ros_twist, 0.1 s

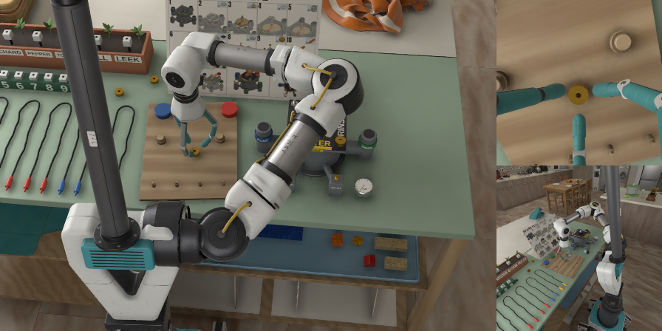R 476 -93 46, 1 0 -100, -71 -71 0, 35, tips 0 -24 200, 21 12 200, -20 12 199. Base. Camera -538 -305 1411, 57 4 -82, 4 -100 -2

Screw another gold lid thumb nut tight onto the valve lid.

twist: {linear: {x: -0.001, y: 0.004, z: -0.068}, angular: {x: 0.00, y: 0.00, z: 0.00}}
gripper: {position: 0.035}
thumb: {thumb_x: 0.000, thumb_y: 0.000, thumb_z: 0.000}
index: {index_x: 0.000, index_y: 0.000, index_z: 0.000}
middle: {middle_x: 0.000, middle_y: 0.000, middle_z: 0.000}
cmd_vel: {linear: {x: 0.000, y: 0.000}, angular: {z: 0.00}}
